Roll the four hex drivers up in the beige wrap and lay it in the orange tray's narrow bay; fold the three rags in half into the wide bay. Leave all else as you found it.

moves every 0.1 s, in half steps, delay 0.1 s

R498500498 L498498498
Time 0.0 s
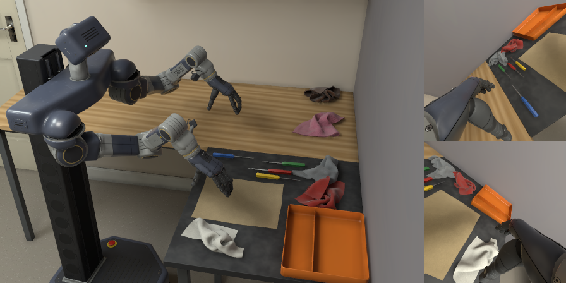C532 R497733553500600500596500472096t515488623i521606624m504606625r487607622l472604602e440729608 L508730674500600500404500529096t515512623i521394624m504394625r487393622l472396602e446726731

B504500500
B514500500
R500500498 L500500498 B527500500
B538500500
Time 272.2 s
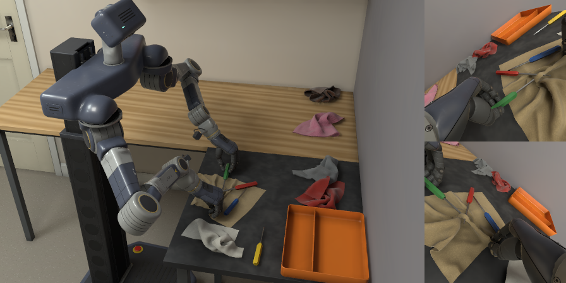C532 R498776574503600509600497498000t522549622i523561628m505538620r488547621l472549609e449711495 L511773632502599487405506532010t520466624i523439626m503441625r487443621l473445609e471711724

hold
hold
hold
hold
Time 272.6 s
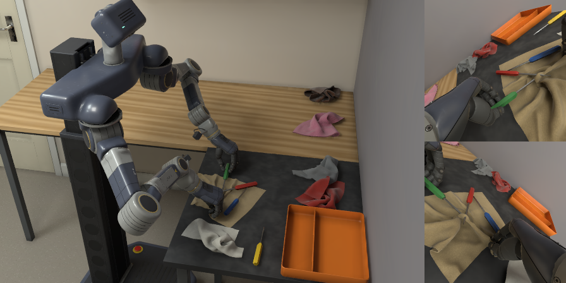C532 R498776574503600509600497498000t522549622i523561628m505538620r488547621l472549609e449711495 L511773632502599487405506532010t520466624i523439626m503441625r487443621l473445609e471711724

Lt495461479m501513493
hold
hold
hold
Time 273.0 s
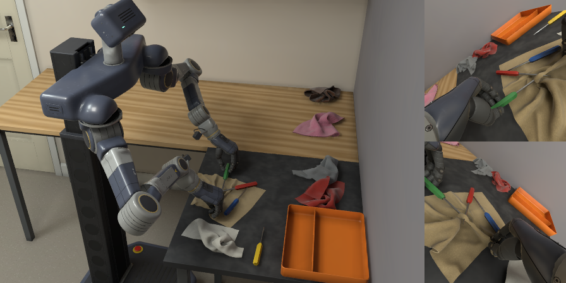C532 R498776574503600509600497498000t522549622i523561628m505538620r488547621l472549609e449711495 L511773632502599487405506532010t519466624i523439626m503441625r487443621l473445609e471711724

hold
hold
Lt494461479m502514493
hold
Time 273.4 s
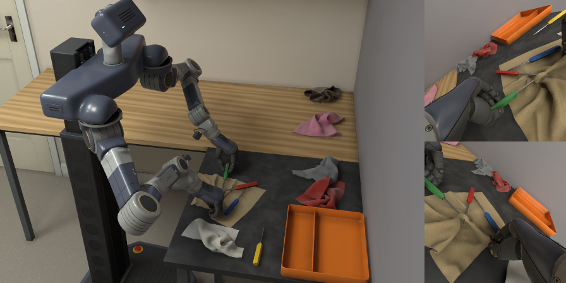C532 R498776574503600509600497498000t522549622i523561628m505538620r488547621l472549609e449711495 L511773632502599487405506532010t519466624i523439626m503441625r487443621l473445609e471711724

hold
hold
hold
hold
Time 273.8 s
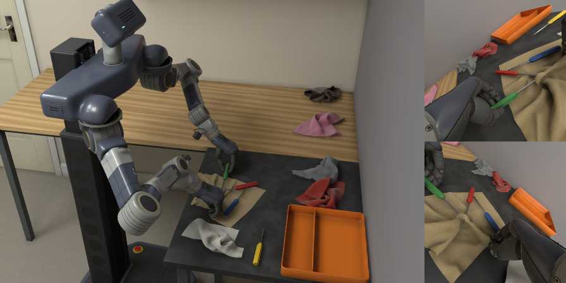C532 R498776574503600510600497498000t522549622i523561628m505538620r488547621l472549609e449711495 L511773632502599487405506532010t519466624i523440626m504441625r487443621l473445609e471711724

hold
hold
hold
hold
Lt493461479r502505498
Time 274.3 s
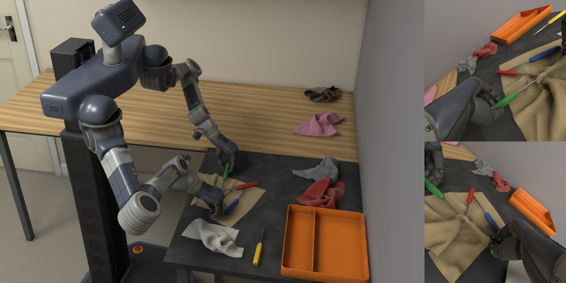C532 R498776574503600509600497498000t522549622i523561628m505538620r488547621l472549609e449711495 L511773632502599487405506532010t519466624i523440626m504441625r487443621l473445609e471711724

L501500508
L506500521
L511500535
L517500545
L518500552e480452521
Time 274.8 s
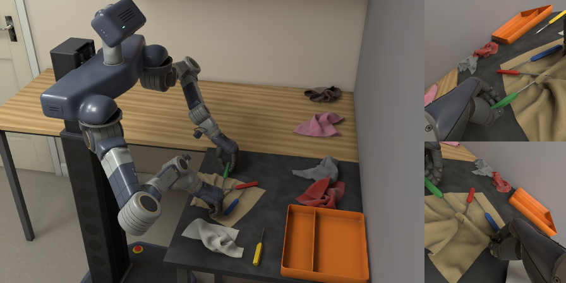C532 R498776574503599510600497499000t522549622i523562628m505538620r488547621l472549609e449711495 L512773634502599487405506532010t519466624i523440626m504441625r488442622l473445609e469709725

L511500535
hold
hold
hold
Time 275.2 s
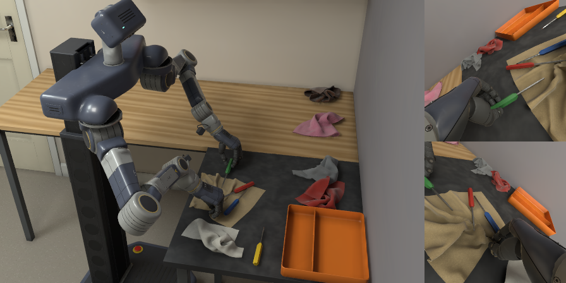C532 R498776573503600509600497498000t522549622i522561628m505538620r488547621l472549609e449711494 L515773641502599488405506531011t516467624i523441626m504441626r488441622l473445609e466702728

hold
hold
hold
L498498498t499460479i497522490m501515492
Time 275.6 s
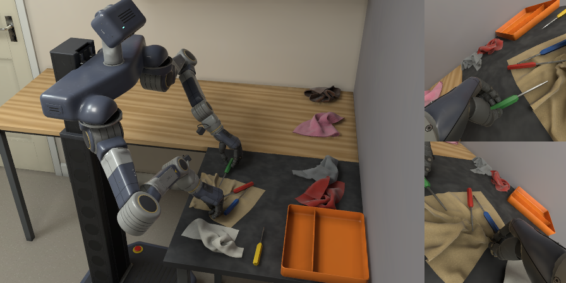C532 R498776573503600509600497498000t522549622i522562628m505538620r488547621l472549609e448711494 L515773641502599488405506531011t514467624i523442626m504441626r488440622l473445609e466702728

hold
hold
L505496512
L514492529
